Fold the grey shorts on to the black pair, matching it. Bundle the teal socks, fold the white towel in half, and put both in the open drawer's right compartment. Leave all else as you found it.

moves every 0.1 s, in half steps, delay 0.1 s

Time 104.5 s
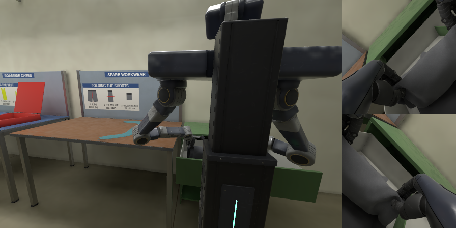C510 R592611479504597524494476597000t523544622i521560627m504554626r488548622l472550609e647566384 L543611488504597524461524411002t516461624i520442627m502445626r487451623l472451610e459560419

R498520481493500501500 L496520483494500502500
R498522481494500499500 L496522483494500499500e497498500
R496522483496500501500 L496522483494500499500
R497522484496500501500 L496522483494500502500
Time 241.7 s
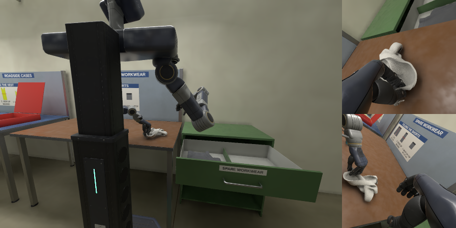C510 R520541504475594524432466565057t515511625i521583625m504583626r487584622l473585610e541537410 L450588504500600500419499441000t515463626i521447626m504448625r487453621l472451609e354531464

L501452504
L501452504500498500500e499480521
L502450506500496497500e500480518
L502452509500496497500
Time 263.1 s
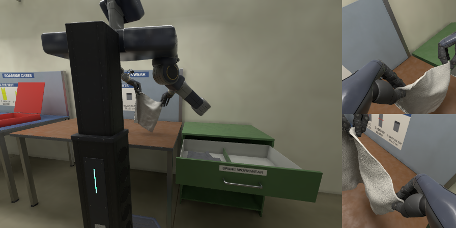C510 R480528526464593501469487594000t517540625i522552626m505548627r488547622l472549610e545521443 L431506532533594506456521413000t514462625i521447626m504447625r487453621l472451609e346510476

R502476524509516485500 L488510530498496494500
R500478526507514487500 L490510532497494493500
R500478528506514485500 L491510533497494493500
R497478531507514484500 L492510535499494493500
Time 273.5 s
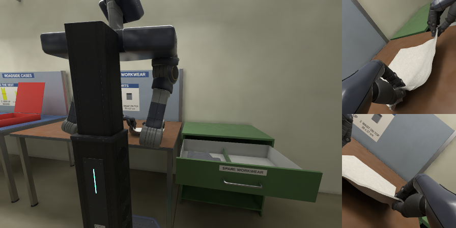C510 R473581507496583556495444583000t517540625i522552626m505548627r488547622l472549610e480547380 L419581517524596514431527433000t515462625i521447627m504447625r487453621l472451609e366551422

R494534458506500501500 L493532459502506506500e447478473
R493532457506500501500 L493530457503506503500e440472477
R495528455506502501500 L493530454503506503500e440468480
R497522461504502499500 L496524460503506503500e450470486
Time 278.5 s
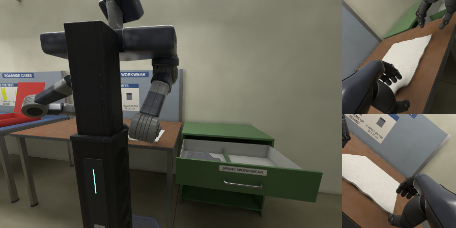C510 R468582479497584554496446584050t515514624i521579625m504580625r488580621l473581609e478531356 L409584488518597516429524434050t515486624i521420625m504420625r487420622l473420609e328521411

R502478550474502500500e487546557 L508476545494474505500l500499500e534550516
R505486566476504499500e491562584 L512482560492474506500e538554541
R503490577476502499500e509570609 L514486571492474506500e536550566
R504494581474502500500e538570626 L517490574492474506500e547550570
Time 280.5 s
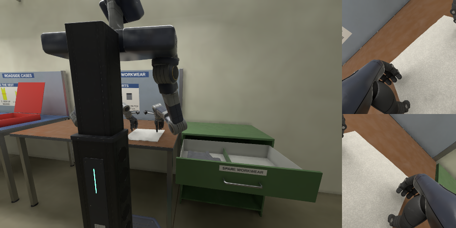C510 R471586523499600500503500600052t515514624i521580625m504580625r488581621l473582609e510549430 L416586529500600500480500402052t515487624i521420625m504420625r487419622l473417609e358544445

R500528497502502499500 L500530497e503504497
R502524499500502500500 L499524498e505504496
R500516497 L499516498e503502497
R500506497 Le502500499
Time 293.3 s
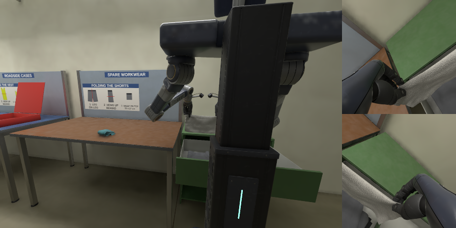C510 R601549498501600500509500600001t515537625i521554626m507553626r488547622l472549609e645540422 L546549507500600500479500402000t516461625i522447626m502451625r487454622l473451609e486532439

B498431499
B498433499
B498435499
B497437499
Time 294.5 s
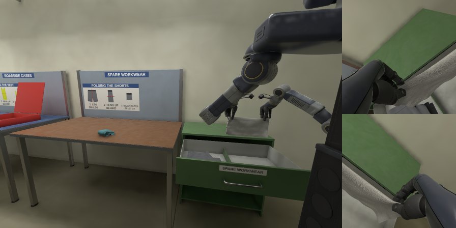C510 R677549483501600500510500599001t515537625i521554626m507553626r488547622l472549609e719540407 L623549492500600500478500402000t516461625i522447626m502451625r487454622l473451609e560532426

B499473500
B500478500
B500483500
B499489500
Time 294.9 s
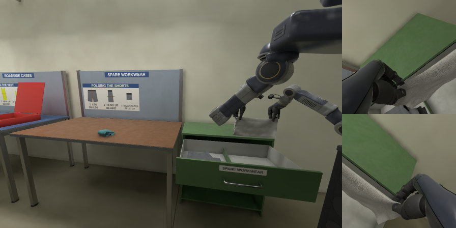C510 R689549481501600500510500599001t515537625i521554626m507553626r488547622l472549609e729540405 L634549490499600500478500402000t516461625i522447626m502451625r487454622l473451609e570532424

B499494500
hold
hold
hold
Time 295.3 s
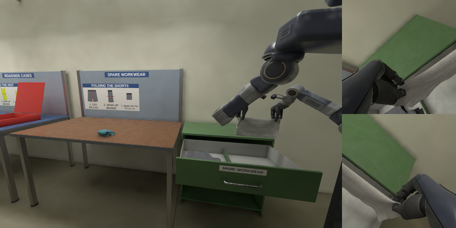C510 R691549480501600500510500599001t515537625i521554626m507553626r488547622l472549609e731540404 L636549489500600500478500402000t516461625i522447626m502451625r487454622l473451609e572532423

hold
hold
hold
hold
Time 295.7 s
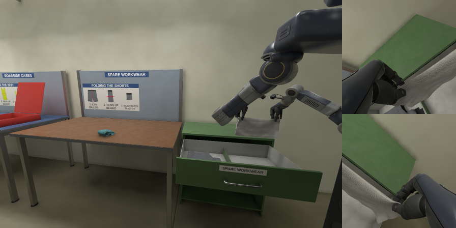C510 R691549481501600500510500599001t515537625i521554626m507553626r488547622l472549609e731540404 L636549489500600500478500402000t516461625i522447626m502451625r487454622l473451609e572532423

hold
hold
hold
hold
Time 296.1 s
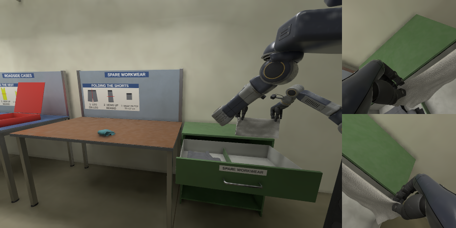C510 R691549480501600500510500599001t515537625i521554626m507553626r488547622l472549609e731540404 L636549489500600500478500402000t516461625i522447626m502451625r487454622l473451609e572532423

hold
hold
hold
hold
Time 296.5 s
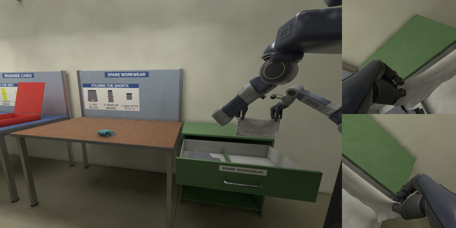C510 R691549480501600500510500599001t515537625i521554626m507553626r488547622l472549609e731540404 L636549489500600500478500402000t516461625i522447626m502451625r487454622l473451609e572532423

hold
hold
hold
hold
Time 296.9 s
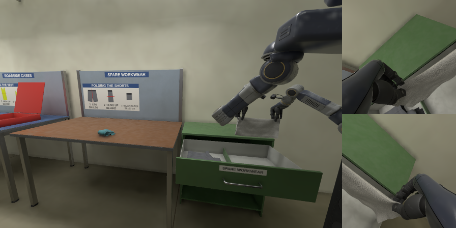C510 R691549480501600500510500599001t515537625i521554626m507553626r488547622l472549609e731540404 L636549489500600500478500402000t516461625i522447626m502451625r487454622l473451609e572532423

hold
hold
hold
hold
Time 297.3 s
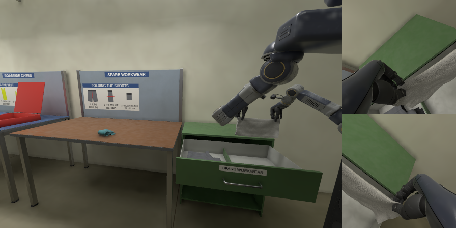C510 R691549480501600500510500599001t515537625i521554626m507553626r488547622l472549609e731540404 L636549489500600500478500402000t516461625i522447626m502451625r487454622l473451609e572532423

hold
hold
hold
hold
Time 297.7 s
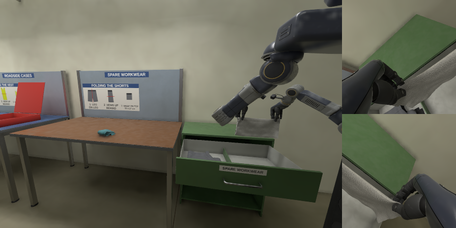C510 R691549480501600500510500599001t515537625i521554626m507553626r488547622l472549609e731540404 L636549489500600500478500402000t516461625i522447626m502451625r487454622l473451609e572532423

hold
hold
hold
hold
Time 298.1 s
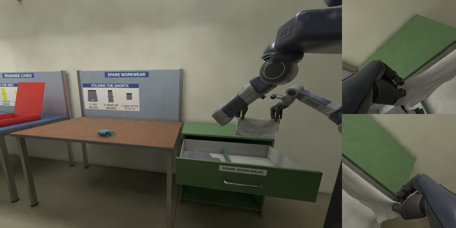C510 R691549480501600500510500599001t515537625i521554626m507553626r488547622l472549609e731540404 L636549489500600500478500402000t516461625i522447626m502451625r487454622l473451609e572532423

hold
hold
hold
R504508505503500500500 L504508505503500500500
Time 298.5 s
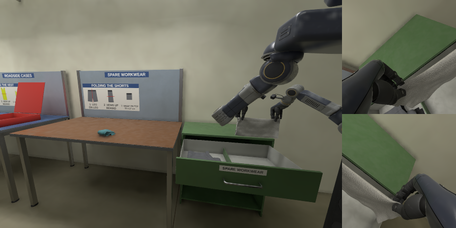C510 R691549480501600500510500599001t515537625i521554626m507553626r488547622l472549609e731540404 L636549489500600500478500402000t516461625i522447626m502451625r487454622l473451609e572532423

R506518513504500499500 L506518513504500499500
R508528519507500499500 L508528519506500498500
R510534522507500499500 L509534524507500499500
R509538524507500499500 L510536525509500498500
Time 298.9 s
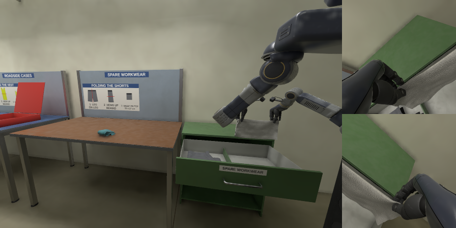C510 R692555485501600504510496599001t515537625i521554626m507553626r488547622l472549609e730542401 L637555494500600504478504403000t516461625i522447626m502451625r487454622l473451609e573534421

R509538524510500500500 L510538525509500498500
R510540522510500500500 L508540522510500500500
R508540522510500500500 L508538522510500500500
R506540521510498500500 L506538523509500498500e505508493
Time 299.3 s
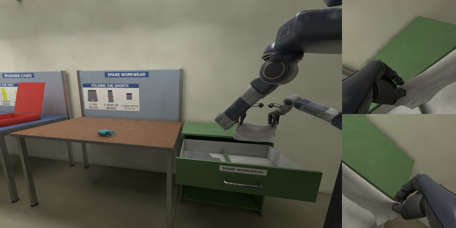C510 R694563490502600510510490599001t515538625i521554626m507553626r488547622l472549609e730544398 L639563499501599510478510403000t516461625i522446626m502451625r487454622l473451609e575537419

R508540522509500498500 L506540521509500498500e505506493
R506540521509500498500 L505542519509500498500
R504540520510500500500 L504540520510500500500
R504542520510500500500 L504540520512500498500
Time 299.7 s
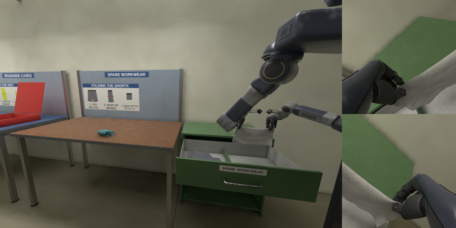C510 R695573497503598517510483598001t515538625i521554626m507553626r488547622l472549609e729546394 L641574506502598517478517404000t516461625i523446626m502451625r487454622l473451609e577539417

R504542520512500498500 L504542520512500498500
R505542519512500498500 L504542520512500498500
R505542519512500498500 L504542520512500498500
R504544517512500498500 L504544517512500498500
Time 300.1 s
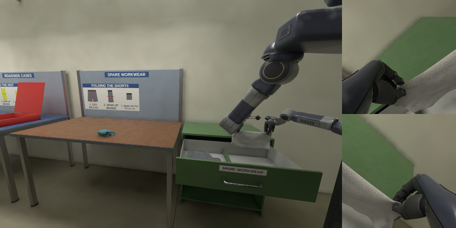C510 R696583502504597525509475596001t515538625i521554626m507553626r488547622l472549609e727547393 L642583511504597525478526406000t516460625i523446627m502451625r487454622l473451609e581542414

R503544516512500498500e498500501 L503544516512500498500
R502544512512500498500 L502544512512500498500
R502544509512500498500 L500544510510500497500
R501546504510500500500 L502546506509500498500e519508495
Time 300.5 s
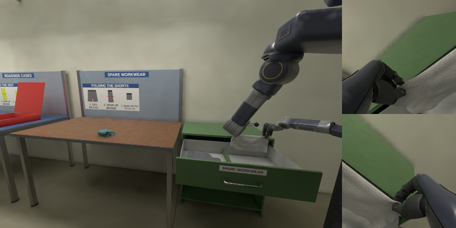C510 R697594505505594533509467594001t515538625i521554626m507553626r488547622l472549609e726548392 L642594515505594533479533408000t516460625i523446627m502451626r487454622l473451609e585545412

R501546504507500499500 L501546504507500499500
R501548504506502501500 L500546503507500499500
R501548502506502501500 L498546501
R500546497504500499500 L500546497504500499500
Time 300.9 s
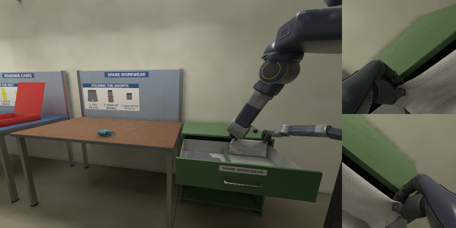C510 R697605507506593537509463592001t515538625i521554626m507553626r488547622l472549609e723548393 L642604516506593537479537410000t516460625i523446627m502450626r487454622l473451609e590547411

R499546493504500499500 L501546494
R499544486 L499546486
R498542478 L495542478
R497540474500500500500 L496540473
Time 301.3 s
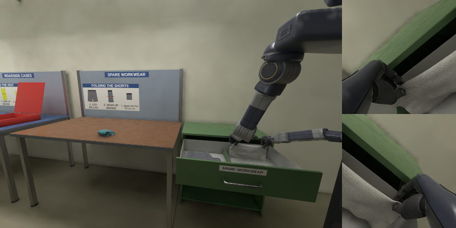C510 R697614505506592539509461592001t515538625i521554626m507553626r488547622l472549609e721548393 L642614514506592538479538410000t516460625i523446627m502450626r487454622l473451609e595549408

R494540471 L496538473e516508482
R495536468498500501500 L495536468
R496534467497500500500 L493534467
R497534464 L495532465498500501500
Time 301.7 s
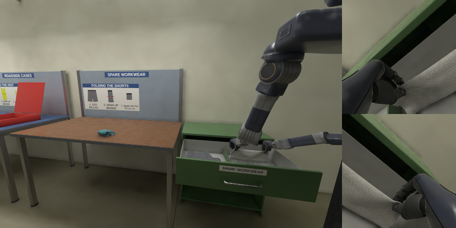C510 R695624498506593537509462592001t515538625i521554626m507553626r488547622l472549609e719549391 L641624507506592538479538410000t516460625i523446627m502450626r487454622l473451609e599551402

R497534464 L497532464
R497532464498500501500 L495532465
R494530464 L494532464497500500500
R495532463497500500500 L494530461
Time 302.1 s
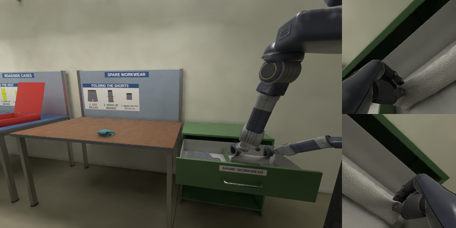C510 R694631490505593537509463592001t515538625i521554626m507553626r488547622l472549609e719550388 L640631499506593536479537410000t516460625i523446627m502450626r487454622l473451609e599552399

R494532461 L495530463
R494530461497500500500 L494530464498500501500
R494528464 L494530464496500501500
R496522473498500501500 L494522471
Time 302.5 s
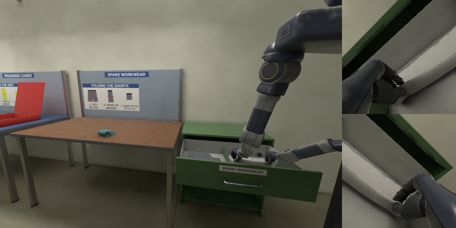C510 R693637483506594535509465593001t515538625i521554626m507553626r488547622l472549609e718551386 L639637492505593535478535409000t516460625i523446627m502451626r487454622l473451609e598552397

R498516478 L496514480
R498506488498500501500 L498506488
hold
hold
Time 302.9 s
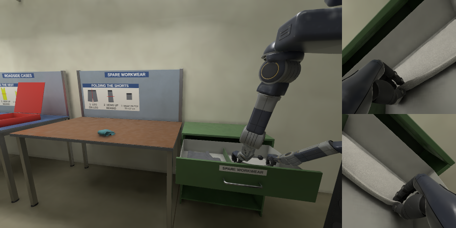C510 R692640479505594534509466594001t515538625i521554626m507553626r488547622l472549609e718551385 L638640488505594534478535409000t516460625i523446627m502450626r487454622l473451609e598553395

R502498499
Rt505540479r500501500 Lt504461479i496524489r500499500
Rt504528486i499485493m498494495r499506501l499505501 Lt503473487i497515493m503505496r500494501l498495501
Rt501505496i500502498m498507498r499513501l498514501 Lt500497497i498498499m502490500r499483502l498487501
Rt501487499i501514499m498514499r499523502l499519500 Lt500515500i499488500m501486500r500481501l499481500
